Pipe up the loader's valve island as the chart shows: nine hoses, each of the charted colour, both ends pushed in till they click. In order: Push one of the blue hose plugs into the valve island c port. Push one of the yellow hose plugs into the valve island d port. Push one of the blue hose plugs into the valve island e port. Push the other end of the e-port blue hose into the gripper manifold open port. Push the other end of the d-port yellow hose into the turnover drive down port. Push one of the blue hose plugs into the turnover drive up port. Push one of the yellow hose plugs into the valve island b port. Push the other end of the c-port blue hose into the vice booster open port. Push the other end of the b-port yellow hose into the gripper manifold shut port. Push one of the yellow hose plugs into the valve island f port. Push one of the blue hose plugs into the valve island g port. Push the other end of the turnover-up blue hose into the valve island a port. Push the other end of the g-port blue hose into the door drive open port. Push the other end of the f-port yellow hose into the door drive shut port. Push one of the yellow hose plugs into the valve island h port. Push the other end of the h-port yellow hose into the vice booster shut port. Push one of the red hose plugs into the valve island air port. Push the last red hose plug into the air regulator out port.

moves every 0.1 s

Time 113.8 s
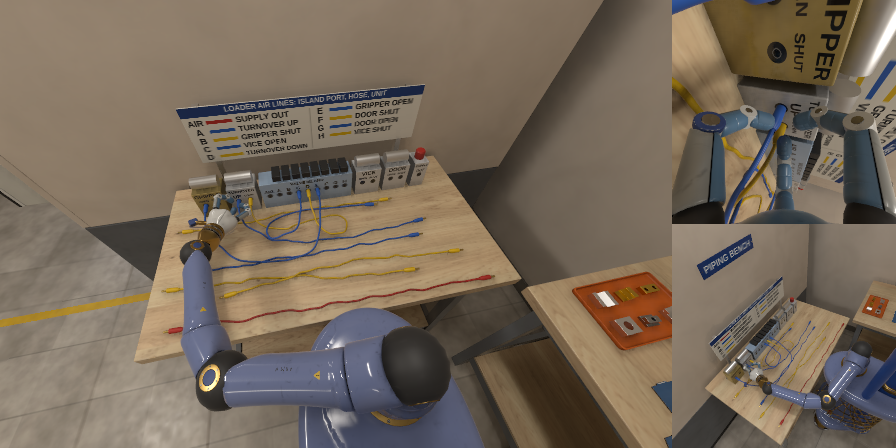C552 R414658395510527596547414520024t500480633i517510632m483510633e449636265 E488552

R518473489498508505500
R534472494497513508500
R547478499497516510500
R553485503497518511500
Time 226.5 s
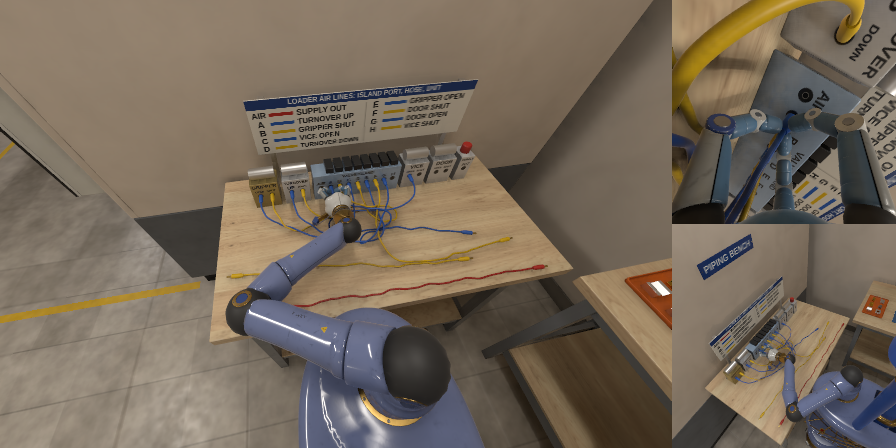C552 R496663415480533592498406533009t500489633i512507633m488506633e454636296 E488552

hold
R500500501t500513490i480489484m519490484e499494502
R500501502t500514489i479488482m521489482e499490504
R499501504t500515488i477487480m523488480e499489505
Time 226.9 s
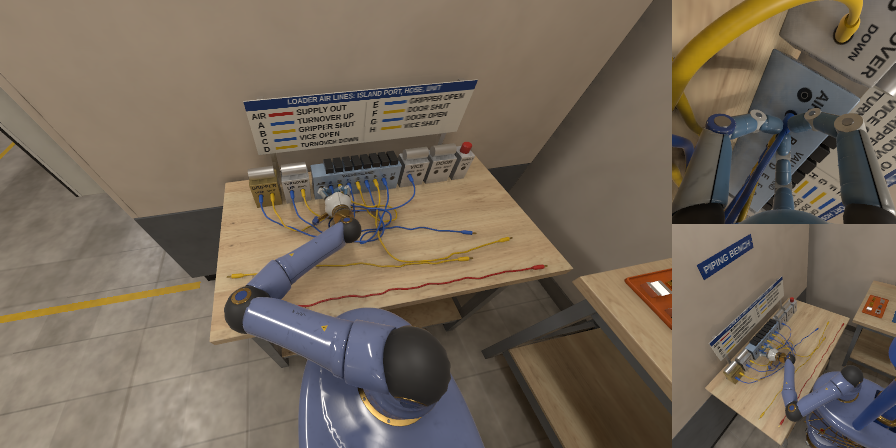C552 R496663415480532593498405532009t500490632i511507633m488506633e454634297 E488552

R499501507e500489507
R498501509e501492507
R498501511
R497502512
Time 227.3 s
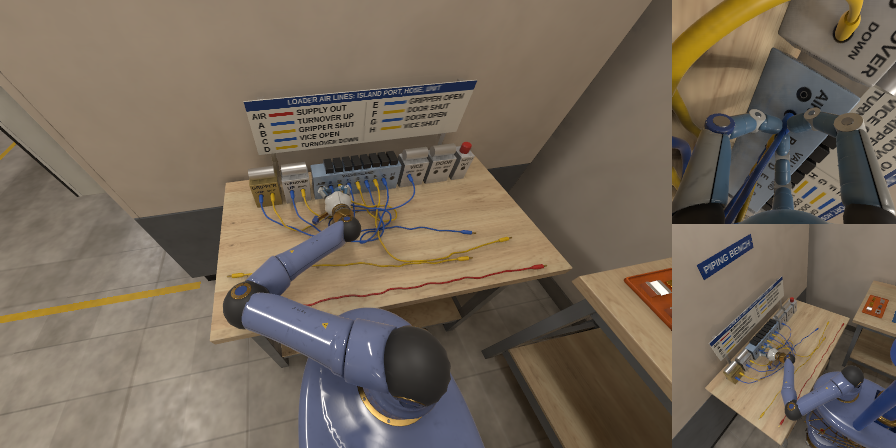C551 R496662416480532593498405532009t500489632i511506632m488504632e454631299 E488552

R497502514
hold
R498502509
R499502504
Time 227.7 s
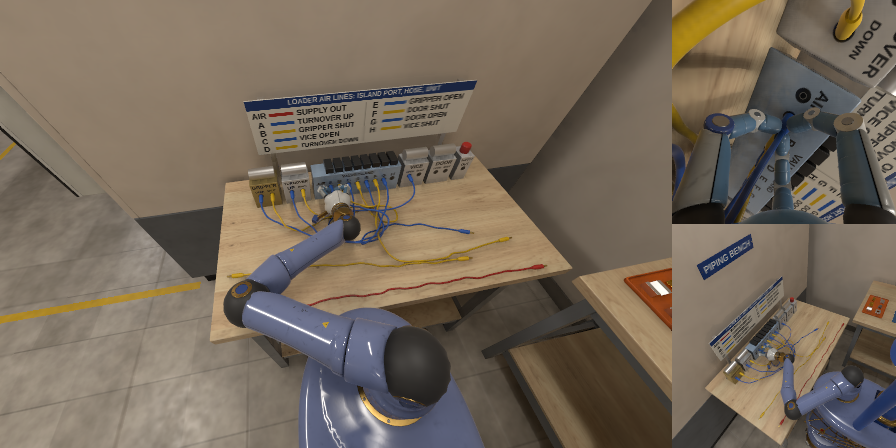C551 R495662417480532593498405532009t500488632i511506632m488504632e454631300 E488552

R500502500
R500502499
hold
R500501501
hold
Ri478487480m523489480
Rt500510492i484490486m517492486
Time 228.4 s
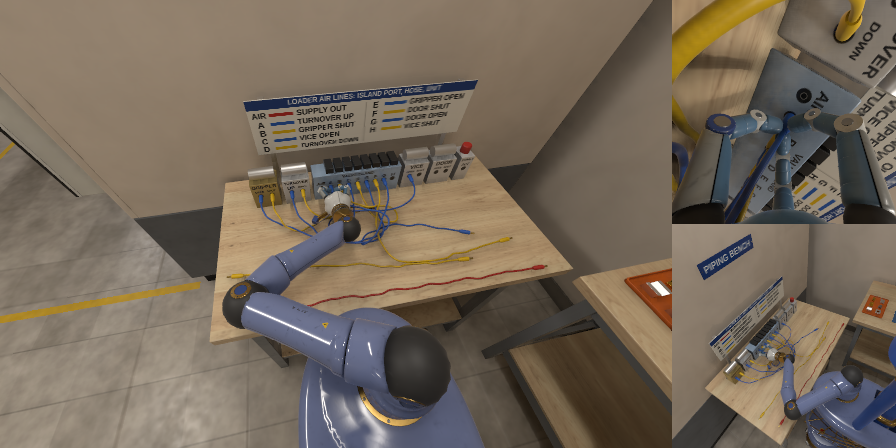C552 R496663416480532593498405532008t500490632i511507633m488505633e454631299 E488552

R500501500t500499498i496497495m505499495
Rt500491500i505502499m496504499
Rt500490501i507503500m494505499
Rt500492501i507504501m493505501
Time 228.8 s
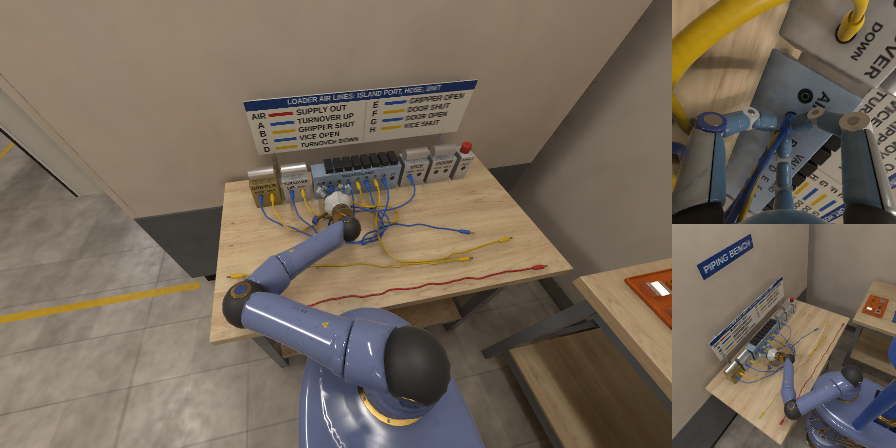C552 R496663416480533592498406533021t500481632i516509632m485509632e454631299 E488552

Rt500497501i504502501m496503501
Ri501501500m499501500
Rt500501500
R500499496
R498498492
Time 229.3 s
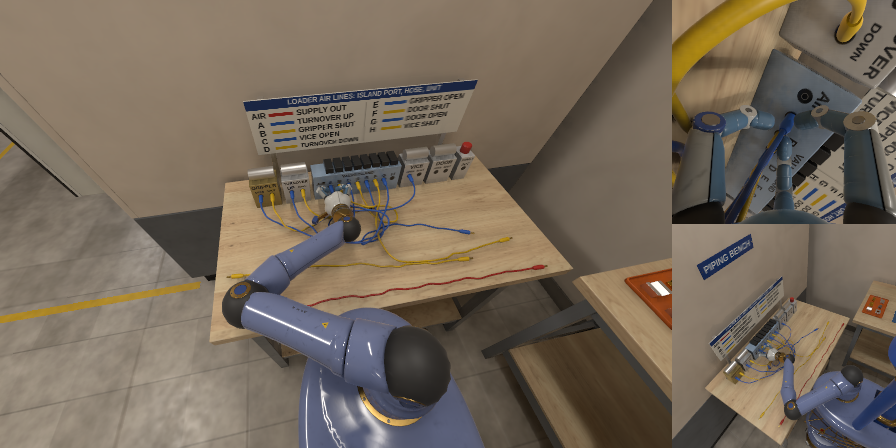C552 R496663415480533592498406533025t500480633i518510632m482510632e453630298 E488552

R494494488
R492489485e493494483
R499478481e493488485
R511467478e494481491
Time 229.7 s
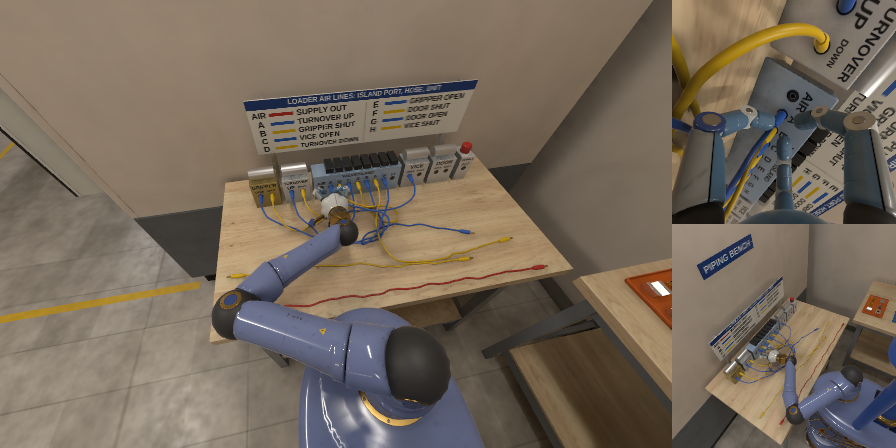C552 R493659410480533592498406533025t500480633i518510632m482510632e451627292 E488552

R524464475e497479500
R532466473e500480508
R535469474e502483514
R533473477e506487519
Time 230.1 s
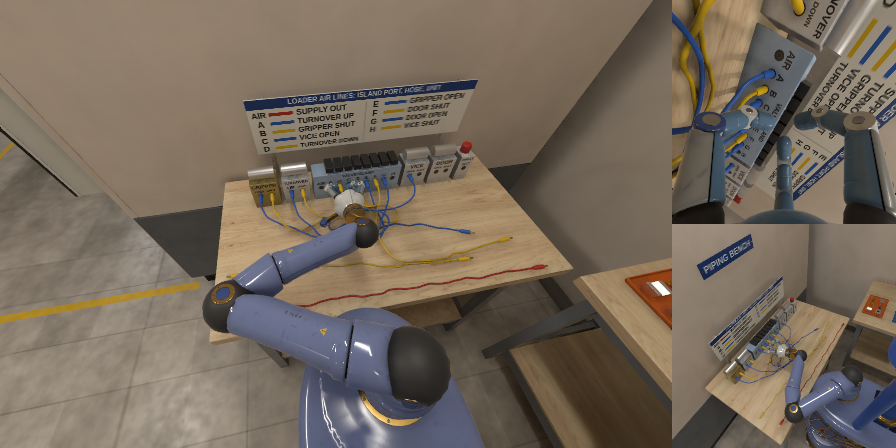C552 R506642397480533592498406533025t500480633i518510632m482510632e451618294 E488552

R520484486
hold
hold
R501500500
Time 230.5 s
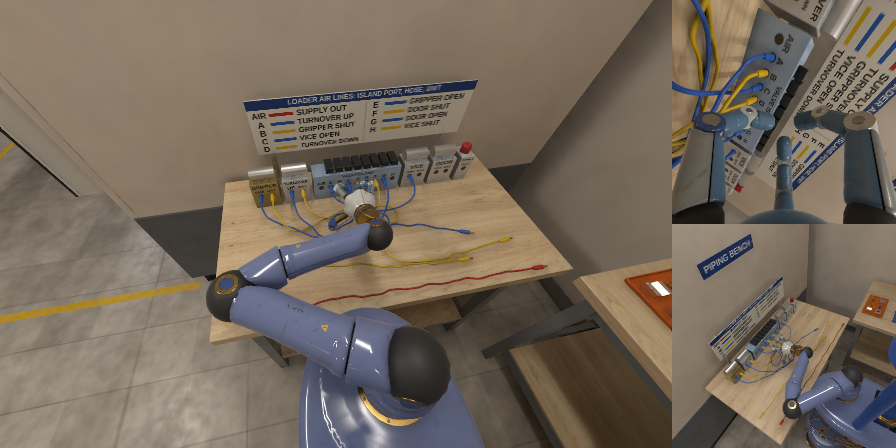C552 R511639393480533592498406533025t500480633i518510632m482510632e452616297 E488552

B500499500
B499492500
B498479499
B498466499
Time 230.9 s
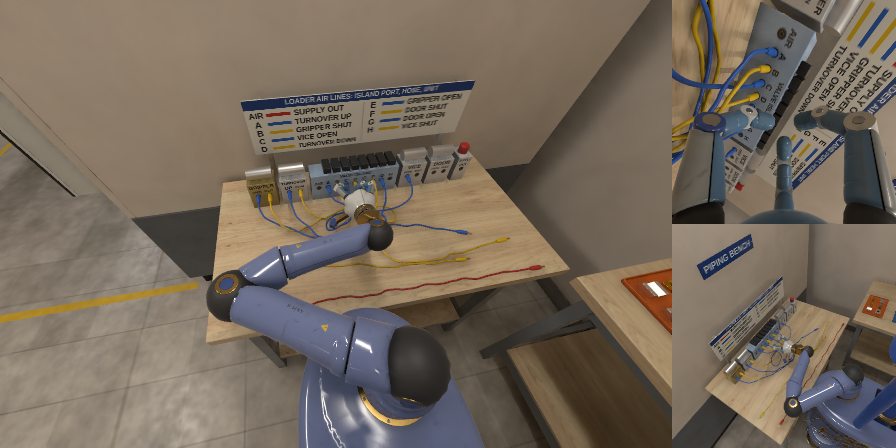C552 R512639393480533592498406533025t500480633i518510632m482510632e452616298 E488552

B497460499
B497461499
B498468499
B499481499
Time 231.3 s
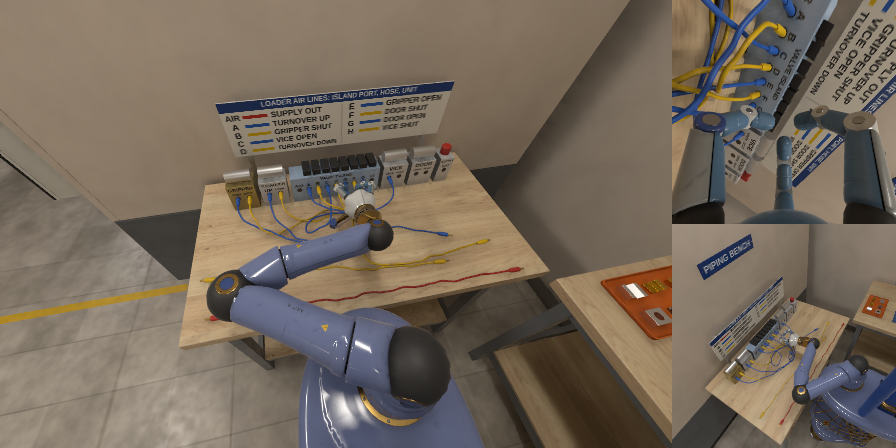C552 R511639393480533592498406533025t500480633i518510632m482510632e451617298 E488552

hold
hold
hold
hold
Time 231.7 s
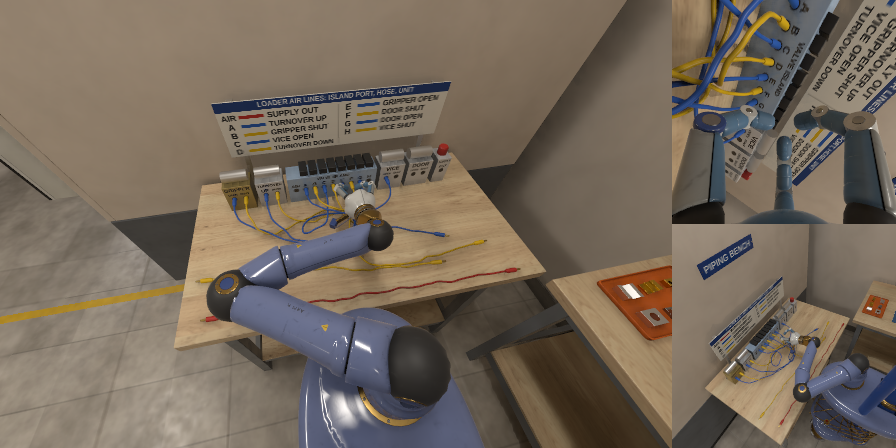C552 R511639393480533592498406533025t500480633i518510632m482510632e452616297 E488552

hold
hold
R507501498500509505500
R514501496500518510500
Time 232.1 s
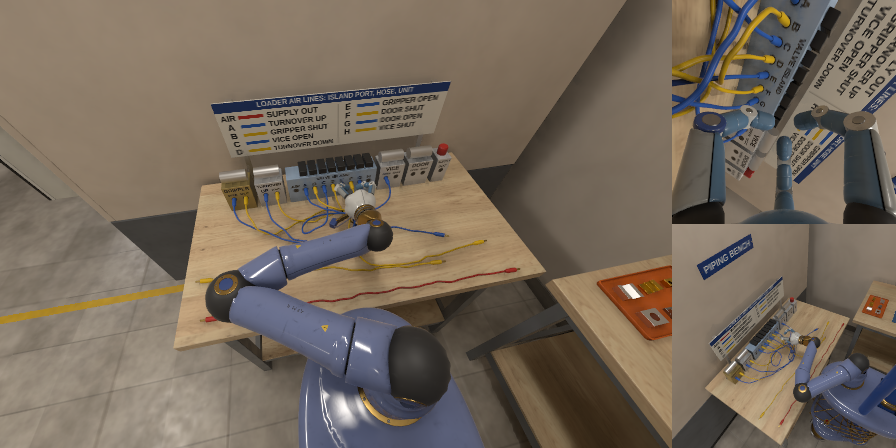C552 R513639393484532593503406533025t500480633i518510632m482510632e451615296 E488552

R520502493500524514500e493482475
R527503491500529517500e494478474
R531505489500532518500e497469477
R532505489500533518500e501464484
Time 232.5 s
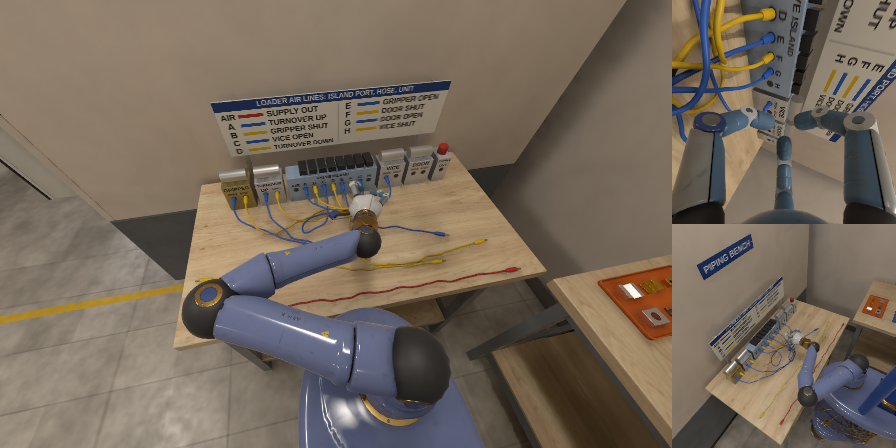C552 R525640390514532594537410525025t500480633i518510632m482510632e449605287 E488552

R533506489499533518500e505461492
R535506488499533518500
R536507488499533518500
R535508488499533518500
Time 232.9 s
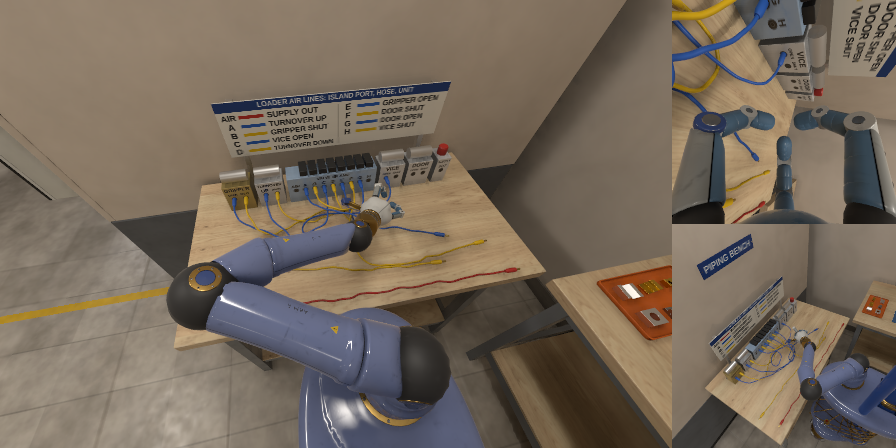C552 R541643385546541579566425500025t500480633i518510632m482510632e453587288 E488552

R535508488499533518500
R536508488500533518500
R535509488500532518500
R534511487499532519500
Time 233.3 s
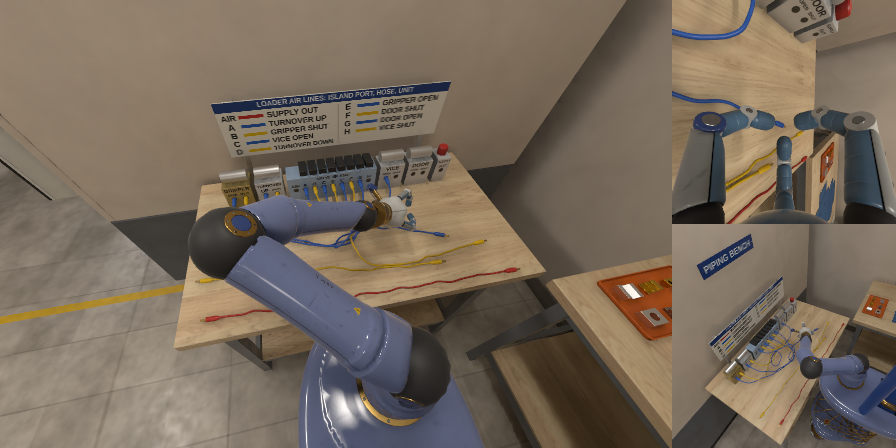C552 R557648379565556551576445465025t500480633i518510632m482510632e467569299 E488552

R534512487499532519500
R533512488499531518500
R530514490500530517500e552479531
R527516491500528517500e551485529
